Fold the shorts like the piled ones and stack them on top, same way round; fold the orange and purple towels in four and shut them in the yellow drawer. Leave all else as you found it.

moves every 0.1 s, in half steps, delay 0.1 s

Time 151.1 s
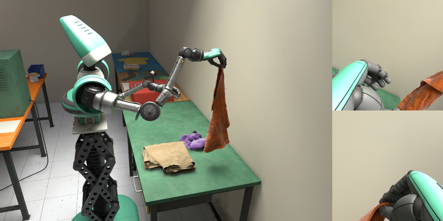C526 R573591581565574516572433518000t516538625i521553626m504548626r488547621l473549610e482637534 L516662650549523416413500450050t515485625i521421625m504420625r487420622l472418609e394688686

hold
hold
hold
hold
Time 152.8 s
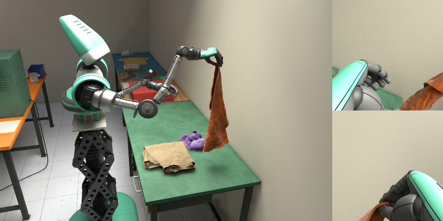C526 R568591593565574516572433518000t516538625i521553626m504548626r488547621l473549610e477637547 L510662662549523416414500450050t515485625i521421625m504420625r487420622l472418609e389688698

B493539501
B492542501
B492545501
B492549501
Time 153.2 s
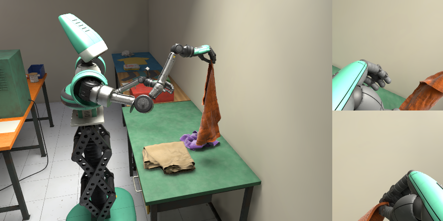C526 R562592608565574516572433518000t516538625i521553626m504548626r488547621l473549610e470637563 L504662677549523416414500450050t515485625i521421625m504420625r487420622l472418609e381688715

B491551501
B491553500
B491554501
B490555501
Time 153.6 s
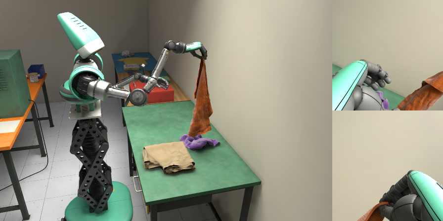C526 R553591629565574516572433518000t516538625i521553626m504548626r488547621l473549610e461637585 L495662698549523416414500449050t515485625i521421625m504420625r487420622l472418609e372688736

B490555501
B490556501
B491555501
B491553501
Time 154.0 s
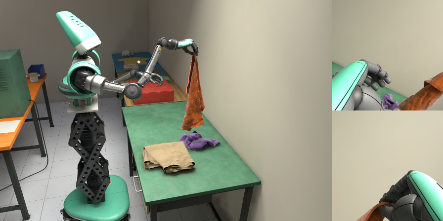C526 R541591655565574516572433518000t516538625i521553626m504548626r488547621l473549610e451637607 L483662723550523416414500449050t515485625i521421625m504420625r487420622l472418609e362688758

B491551501
B491549501
B492547500
B492544500
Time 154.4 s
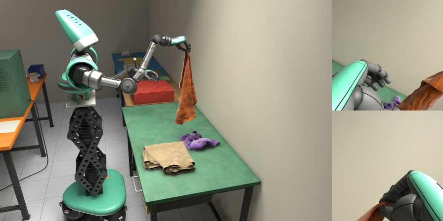C526 R534591673565574516572433519000t516538625i521553626m504548626r488547621l473549610e442637627 L476662741550523416414500449050t515485625i521421625m504420625r487420622l472418609e353688778

B493540501
B494536501
L502500496501500501500 B495531501
B495527500
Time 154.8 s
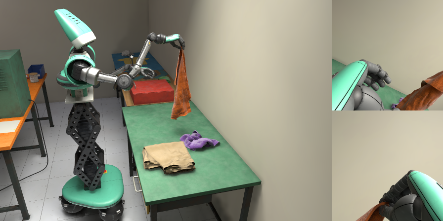C526 R527591689565574516572433519000t516538625i521553626m504548626r488547621l473549610e436637642 L468662757550523416414500449050t515485625i521421625m504420625r487420622l472418609e346688793

B496522500
B497517500
L500498497 B498512501
B499507500
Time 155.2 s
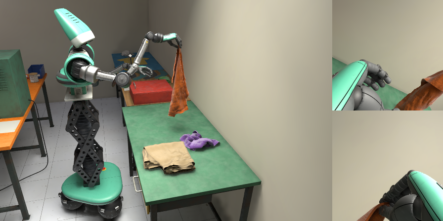C526 R523591698565574516572433519000t516538625i521553626m504548626r488547621l473549610e433637649 L465662765550524417414500449050t515485625i521421625m504420625r487420622l472418609e343688800

hold
hold
hold
hold
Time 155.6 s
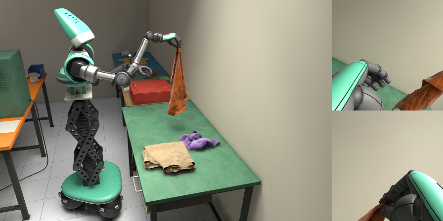C526 R523591698565574516572433519000t516538625i521553626m504548626r488547621l473549610e432637650 L465662766550524417414500449050t515485625i521421625m504420625r487420622l472418609e343688801

hold
hold
hold
hold
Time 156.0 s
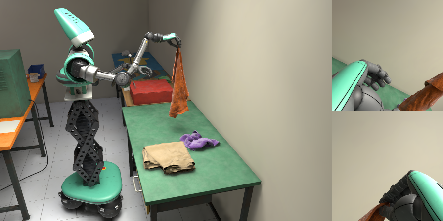C526 R523591698565574516572433519000t516538625i521553626m504548626r488547621l473549610e432637650 L464662766550524417414500449050t515485625i521421625m504420625r487420622l472418609e343688801

hold
hold
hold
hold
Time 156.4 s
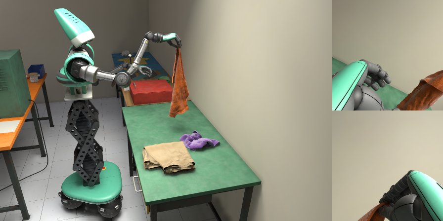C526 R523591698565574516572433519000t516538625i521553626m504548626r488547621l473549610e432637650 L465662766550524417414500449050t515485625i521421625m504420625r487420622l472418609e343688801

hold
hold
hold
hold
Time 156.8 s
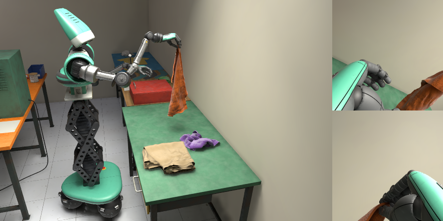C526 R523591698565574516572433519000t516538625i521553626m504548626r488547621l473549610e432637650 L465662766550524417414500449050t515485625i521421625m504420625r487420622l472418609e343688801

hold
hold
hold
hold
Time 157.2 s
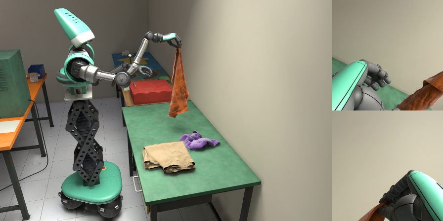C526 R523591698565574516572433519000t516538625i521553626m504548626r488547621l473549610e432637650 L464662766550524417414500449050t515485625i521421625m504420625r487420622l472418609e343688801

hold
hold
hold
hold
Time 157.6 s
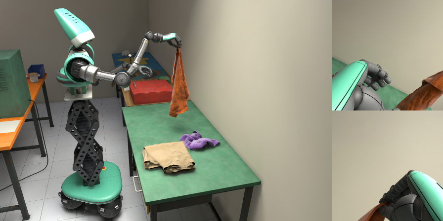C526 R523591698565574516572433519000t516538625i521553626m504548626r488547621l473549610e432637650 L465662766550524417414500449050t515485625i521421625m504420625r487420622l472418609e343688801

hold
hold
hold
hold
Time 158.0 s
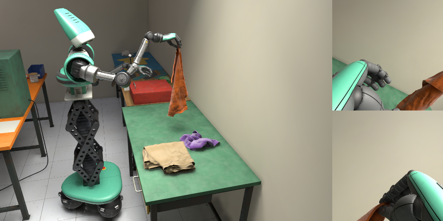C526 R523591698565574516572433519000t516538625i521553626m504548626r488547621l473549610e432637650 L465662766550524417414500449050t515485625i521421625m504420625r487420622l472418609e343688801

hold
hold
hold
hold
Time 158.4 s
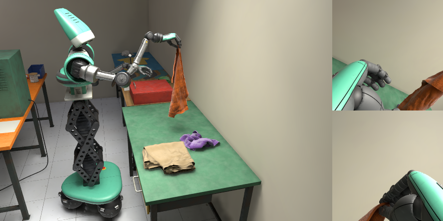C526 R523591698565574516572433519000t516538625i521553626m504548626r488547621l473549610e432637650 L465662766550524417414500449050t515485625i521421625m504420625r487420622l472418609e343688801

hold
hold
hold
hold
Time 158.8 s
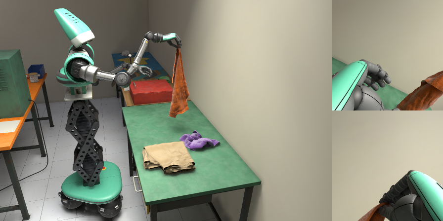C526 R523591698565574516572433519000t516538625i521553626m504548626r488547621l473549610e432637650 L465662766550524417414500449050t515485625i521421625m504420625r487420622l472418609e343688801

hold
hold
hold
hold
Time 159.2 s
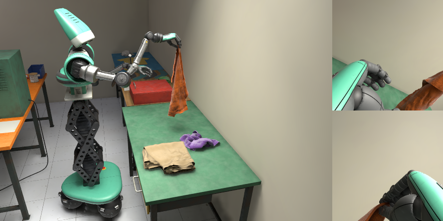C526 R523591698565574516572433519000t516538625i521553626m504548626r488547621l473549610e432637650 L465662766550524417414500449050t515485625i521421625m504420625r487420622l472418609e343688801

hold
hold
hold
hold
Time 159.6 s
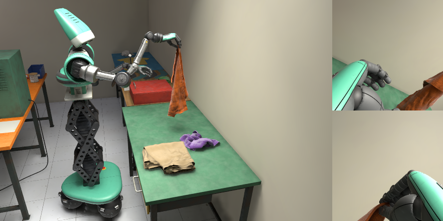C526 R523591698565574516572433519000t516538625i521553626m504548626r488547621l473549610e432637650 L465662766550524417414500449050t515485625i521421625m504420625r487420622l472418609e343688801

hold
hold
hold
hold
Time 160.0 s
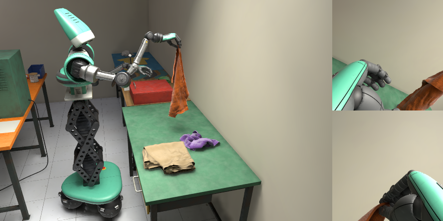C526 R523591698565574516572433519000t516538625i521553626m504548626r488547621l473549610e432637650 L465662766550524417414500449050t515485625i521421625m504420625r487420622l472418609e343688801

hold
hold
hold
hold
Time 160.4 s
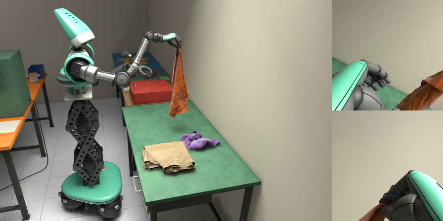C526 R523591698565574516572433519000t516538625i521553626m504548626r488547621l473549610e432637650 L465662766550524417414500449050t515485625i521421625m504420625r487420622l472418609e343688801

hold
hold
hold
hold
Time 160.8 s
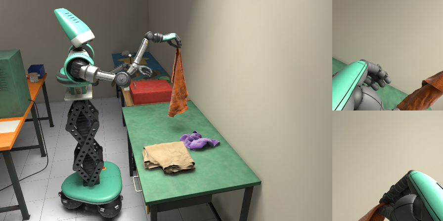C526 R523591698565574516572433519000t516538625i521553626m504548626r488547621l473549610e432637650 L465662766550524417414500449050t515485625i521421625m504420625r487420622l472418609e343688801

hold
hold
Le498492516
Le496474545
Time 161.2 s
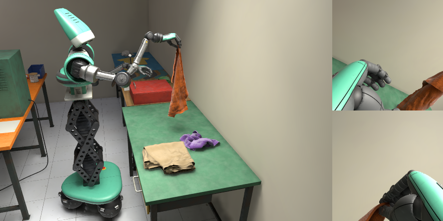C526 R523591698565574516572433519000t516538625i521553626m504548626r488547621l473549610e432637650 L465662766550524417414500449050t515485625i521421625m504420625r487420622l472418609e343688802

Le495460568
Le496452572
Le498448565
Le500446558
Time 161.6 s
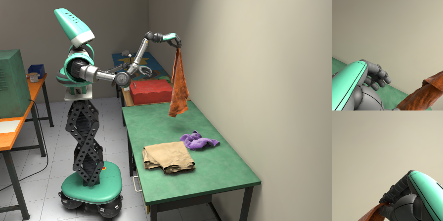C526 R523591698565574516572433519000t516538625i521553626m504548626r488547621l473549610e432637650 L465662766550524417414500449050t515485625i521421625m504420625r487420622l472418609e342678816

Le503446552
Le504450545
Le504452540
L500498503e506452536
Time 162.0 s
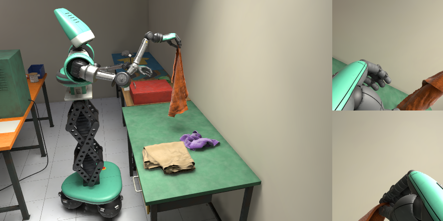C526 R523591698565574516572433519000t516538625i521553626m504548626r488547621l473549610e432637650 L464662766550524417414500449050t515485625i521421625m504420625r487420622l472418609e343667826

Le506454530
Le508458526
Lt500495500i500502500m500502500r500503500l500501500e506464521
R494502508501504501500 L496502496500496500500t501494499i500501500m500501500r500505500l500505500e501490507
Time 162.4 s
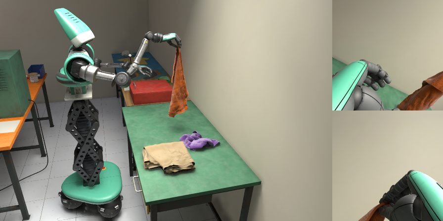C526 R523591698565574516572433519000t516538625i521553626m504548626r488547621l473549610e432637650 L465662766550524417414500449049t515485625i521421625m504420625r487420622l472418609e344659831

R488504517500510503500 L496502493499492499500t501486497i500506499m500503499e495516491
R481508526500516503500 L493506487499490499500t500499500i500504500m500504500l500502500
R478510532501520504500 L491504487497486497500t500494500i500504500m500502500l500501500
R475512535500522506500 L491506487497484497500t500505501i500500501
